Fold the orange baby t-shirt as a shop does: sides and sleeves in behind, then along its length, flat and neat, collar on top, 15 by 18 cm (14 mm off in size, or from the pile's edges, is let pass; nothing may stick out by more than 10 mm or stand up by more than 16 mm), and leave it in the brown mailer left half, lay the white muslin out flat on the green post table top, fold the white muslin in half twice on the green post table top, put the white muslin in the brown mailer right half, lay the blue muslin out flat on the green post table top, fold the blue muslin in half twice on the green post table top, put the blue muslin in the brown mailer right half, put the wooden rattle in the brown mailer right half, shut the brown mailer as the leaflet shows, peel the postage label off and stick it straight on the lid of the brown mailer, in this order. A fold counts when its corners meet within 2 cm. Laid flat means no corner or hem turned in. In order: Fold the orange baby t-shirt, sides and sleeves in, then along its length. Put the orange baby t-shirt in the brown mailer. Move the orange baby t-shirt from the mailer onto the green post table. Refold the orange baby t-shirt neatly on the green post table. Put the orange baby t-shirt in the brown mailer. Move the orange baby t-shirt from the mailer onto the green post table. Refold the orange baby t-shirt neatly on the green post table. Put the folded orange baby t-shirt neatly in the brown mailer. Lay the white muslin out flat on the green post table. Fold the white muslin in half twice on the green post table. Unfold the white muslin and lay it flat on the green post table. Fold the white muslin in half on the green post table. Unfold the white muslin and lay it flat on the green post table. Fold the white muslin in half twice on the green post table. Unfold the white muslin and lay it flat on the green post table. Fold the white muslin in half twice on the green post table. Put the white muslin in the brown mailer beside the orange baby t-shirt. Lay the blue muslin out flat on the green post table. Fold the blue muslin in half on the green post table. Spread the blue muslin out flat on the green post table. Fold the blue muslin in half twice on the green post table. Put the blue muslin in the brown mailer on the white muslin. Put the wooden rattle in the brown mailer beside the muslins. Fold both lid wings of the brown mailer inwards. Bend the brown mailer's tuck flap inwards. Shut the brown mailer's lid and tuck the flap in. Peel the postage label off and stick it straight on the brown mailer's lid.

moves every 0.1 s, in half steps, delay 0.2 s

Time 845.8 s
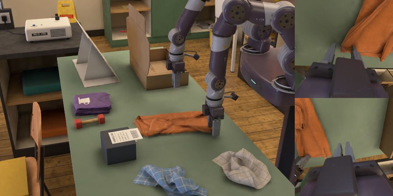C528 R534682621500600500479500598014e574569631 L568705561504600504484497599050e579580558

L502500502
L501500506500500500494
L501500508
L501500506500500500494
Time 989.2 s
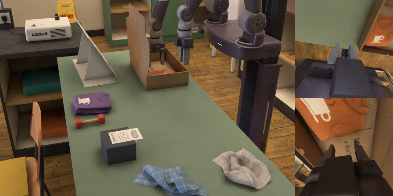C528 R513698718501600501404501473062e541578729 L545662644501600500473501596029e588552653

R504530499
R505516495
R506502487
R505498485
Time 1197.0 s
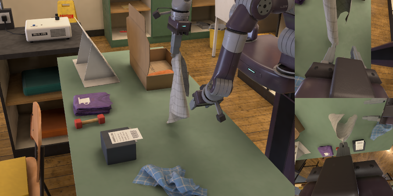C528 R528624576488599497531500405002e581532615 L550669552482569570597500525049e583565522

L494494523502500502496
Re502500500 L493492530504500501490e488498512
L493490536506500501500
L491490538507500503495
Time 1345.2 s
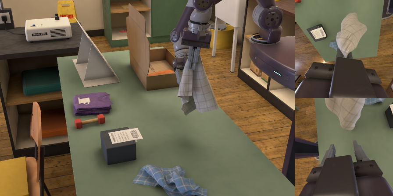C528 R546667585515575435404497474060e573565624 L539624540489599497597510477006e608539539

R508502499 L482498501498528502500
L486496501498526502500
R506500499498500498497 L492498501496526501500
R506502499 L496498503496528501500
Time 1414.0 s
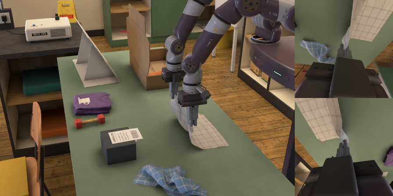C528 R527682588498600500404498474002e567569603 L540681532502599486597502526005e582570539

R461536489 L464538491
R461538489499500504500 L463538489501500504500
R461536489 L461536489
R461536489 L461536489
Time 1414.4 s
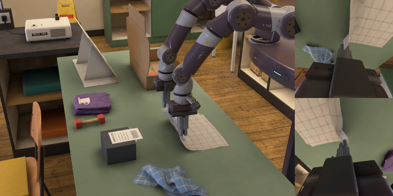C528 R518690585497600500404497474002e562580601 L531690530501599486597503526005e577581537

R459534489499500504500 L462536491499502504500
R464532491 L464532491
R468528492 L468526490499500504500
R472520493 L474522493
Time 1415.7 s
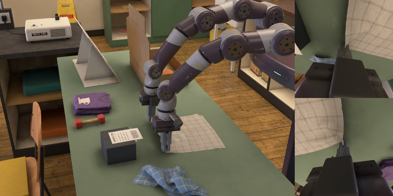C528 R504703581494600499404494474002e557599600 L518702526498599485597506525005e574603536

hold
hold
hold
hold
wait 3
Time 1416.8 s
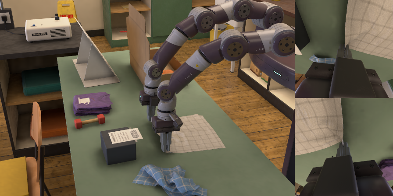C528 R504703582494600499404494474002e557599600 L518702526498599485597506525005e574603536

hold
hold
L502498502
hold
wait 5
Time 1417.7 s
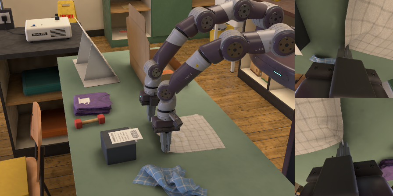C528 R504703582494600499404494474002e557599600 L518702526498599485597506525005e574603536

hold
hold
hold
hold
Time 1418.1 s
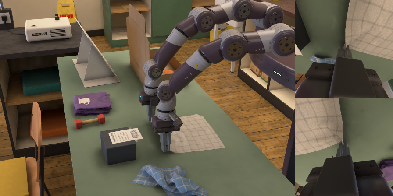C528 R504702582494600499404494474002e557599600 L518702526498599485597506525005e574603536

hold
hold
hold
hold
hold
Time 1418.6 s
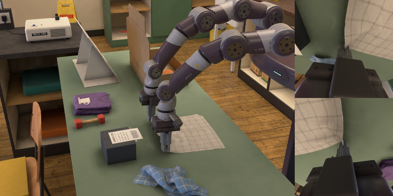C528 R504702582494600499404494474002e557599600 L518702526498599485597506525005e574603536

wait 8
R498498500500500502500 L500496498499500504500
R494496503499500504500 L498496498
R493494503497500507500 L495494497499500506500
R491494504498500509500 L493494497498500509500
R486494503498500511500 L491494496496500511500
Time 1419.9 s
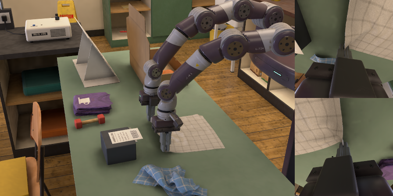C528 R503702582492600498404492474002e557598601 L517702526496599485596508525005e574602536

R484496501496500511500 L489496496496500511500
R486500501496500511500 L489500494498500511500
R488504500498500511500 L489504494498500511500
R490504500500500508500 L491504494498500509500
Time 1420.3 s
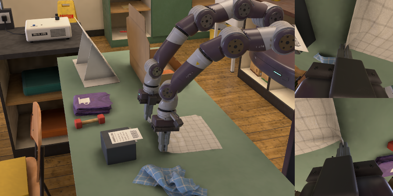C528 R500702582485599496405484474002e557598602 L514701525488598482596516525005e574600536

R492502500499500506500 L493502495499500506500
hold
L502500500
hold
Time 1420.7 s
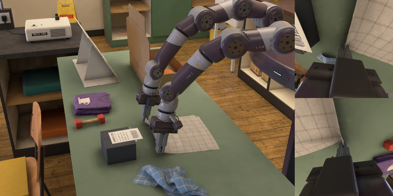C528 R497703582480598495406479474002e557599602 L512702524483597481594521525005e574601536

hold
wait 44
R502500502 L504500499
R504502499 L504500499502502502500
R504502499 L504502501504502501500
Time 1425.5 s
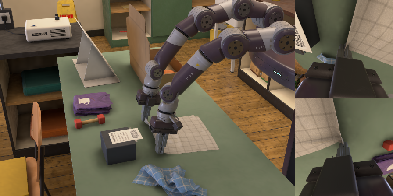C528 R497703582479598495406479474002e557599602 L512703524483597481594521525005e574601536

R504502499500500500508 L502502502504500501510
R500502500 L500500500502500502505
R496498499500500500518 L496498499502500502505
R494496499 L494496499
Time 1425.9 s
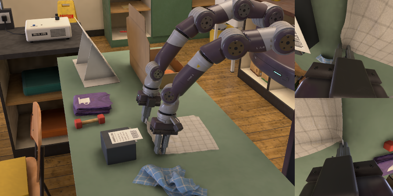C528 R497704582480598495406479474002e557600602 L512703524482597484594522525010e574601535

R494498499500500500528 L493496497500500500509
R493498497 L495498497
R493496497500500502510 L493496497500500500510
R493494497 L491494498
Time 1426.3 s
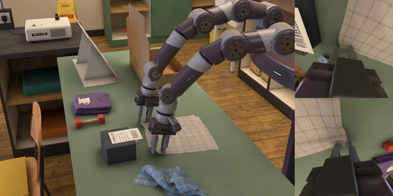C528 R495704581480598495406479474030e557602602 L510703524482597484594521525030e574603534

R493492497500500500500 L493494497
R496482499500500498500 L498484498
R500470500500500498500 L500468500504502499500
R504456499501500496500 L502456502506502497500
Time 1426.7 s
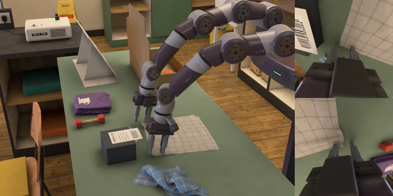C528 R493702581480598495406479474040e556602602 L508701523482597485594521525040e574604534

R508448500501500494504 L508450500507500495504
R520446498503500493500 L519446505509500494500
R536448499502500491504 L535448512509502492504
R557452499502500489500 L554452516508502490500
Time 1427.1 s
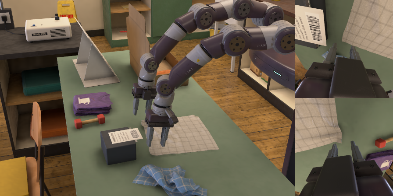C528 R495692581484599496405483474044e557593601 L509691524485598490595517525044e574594532

R573460498504500489504 L571460519508500490504
R578474504504500489500 L575474520508500490500
R575486508504500487500 L573486521508500490503
R567494510504500487500 L565494520506500489500
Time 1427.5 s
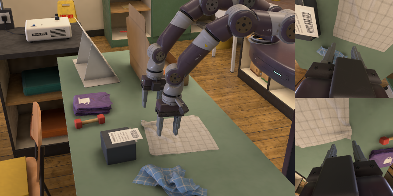C528 R509684581490600498404490474052e562579601 L523683528491599496596510525052e578578533

R559498511502500489504 L558498517504500489500
R549500511502500491500 L550500515502500491500
R538500509 L537498511501500494500
R521498504501500496500 L522498506
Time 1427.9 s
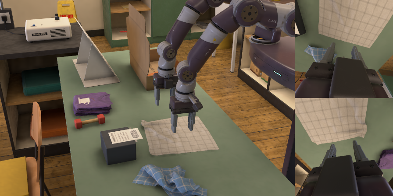C528 R522683583498600500404498474056e565573600 L535683531497600499597503525055e581572534

hold
hold
hold
hold
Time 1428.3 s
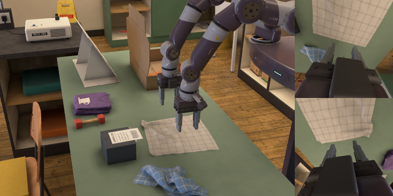C528 R524683583500600500404500474056e566572600 L538683532499600499597501525055e582571534

hold
R504506501 L500506500500502500500
R504516501 L498518500
R504526501500502500500 L498526500500504500500
R506532501 L496532499500506500500
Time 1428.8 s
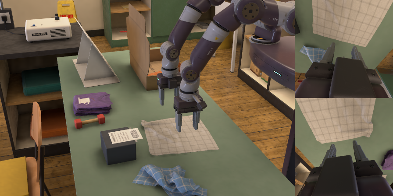C528 R525684583500600500404500474056e565574600 L537684532499600499597501525055e581573534

R508538500500502502500 L496538499500506500500
R508540500500504502500 L496540499500506502500
R507540503 L498542500500508502500
R504542501498502500500 L498542500500506500500
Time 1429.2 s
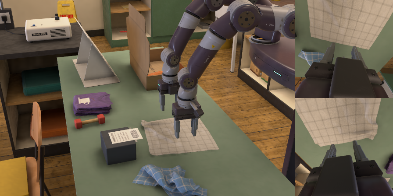C528 R525693584500600501403500475056e564580599 L536692532500600500598500520055e578581534

R504540501 L500538500500504500500
R502534502 L502534500
R502526500 L502526500
R502518500 L502518500
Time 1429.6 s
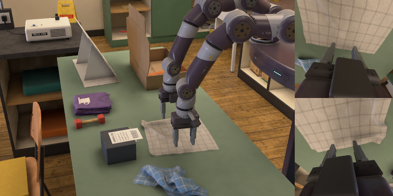C528 R526702584500600500403500477056e562587599 L535701532500600500599500516055e576589534

R502508500 L502508500
hold
hold
R502500502 L502500502
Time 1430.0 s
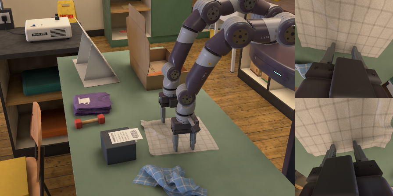C528 R526706584500600500403500477056e561590598 L535705532500600500599500516055e576591534

R502502500
R502502500 L502502502
R502504500 L502502502
R502504502 L504502501
R502506502 L502504500
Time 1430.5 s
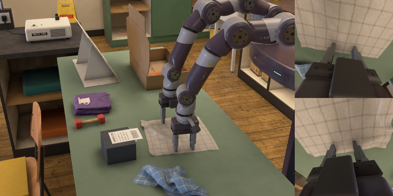C528 R526706584499600500403499477056e561590598 L535705532499600500599501516055e576592534

R502506500500500500496 L502504500500500500497
hold
R502504502
L502502500
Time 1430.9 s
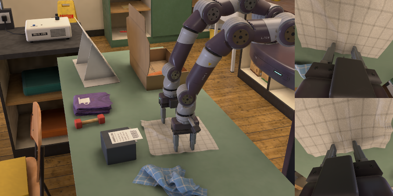C528 R526706584499600500403499477052e561591598 L535706532499600500599501516052e576592534

R502504500500500500496 L502502500500500500496
hold
R502504502500500500496 L502502500500500500496
hold
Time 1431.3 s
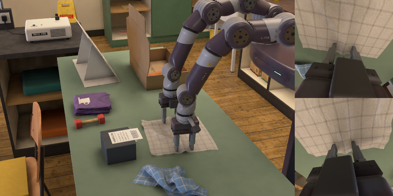C528 R526706584499600500403499477048e561591598 L535706532499600499599501516048e576592534

R502502502500500500496 L502504500500500500496
hold
R502504500
L502502500
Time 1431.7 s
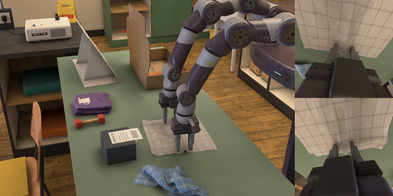C528 R526706584499600500403499477040e561590598 L535706532499600499599501516040e576592534

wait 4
L502504500
hold
hold
L502502500
hold
hold
hold
L502504500
hold
hold
L502502500
hold
hold
L502504500
hold
hold
L502502500
hold
hold
L502504500
hold
hold
L502502500
hold
hold
L502504500
hold
hold
hold
L502502500
hold
hold
L502504500
hold
hold
L502502500
hold
L502504500
hold
hold
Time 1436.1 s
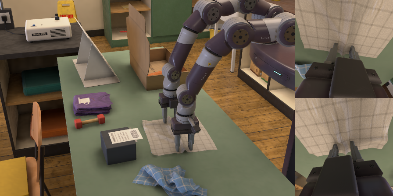C528 R526706584499600500403499477040e561591598 L535706532499600499599501516040e576592534

L502502500
hold
R502504502500500500495 L502504500500500500496
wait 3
R504504501500500500496 L504502501500500500495
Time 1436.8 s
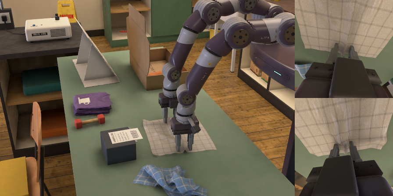C528 R526706584499600500403499477035e561591598 L535706532499600499599501516036e576592534

hold
L502504500
hold
R502504500500500500496 L502502500500500500497
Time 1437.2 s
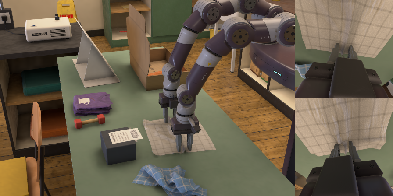C528 R526706584499600500403499477031e561590598 L535706532499600499599501516031e576592534

hold
R502506502 L502504500
hold
R502504500
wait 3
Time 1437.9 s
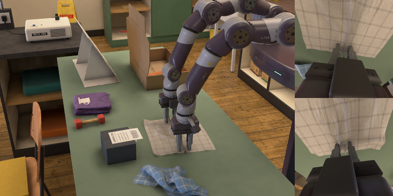C528 R526706584499600500403499477028e561591598 L535706532499600499599501516028e576592534

L502502500
hold
hold
L502504500
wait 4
L502502500
hold
L502504500
hold
R502502502
hold
R502504500 L502502500
hold
hold
L502504500
hold
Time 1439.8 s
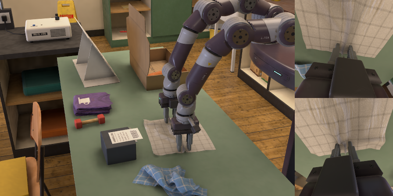C528 R526706584499600500403499477028e561590598 L535706532499600499599501516028e576592534

hold
hold
hold
L502502500
hold
hold
L502504500
hold
hold
hold
hold
L502502500
hold
hold
L502504500
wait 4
L502502500
hold
hold
L502504500
R502504502500500500496 L502504500500500500495
hold
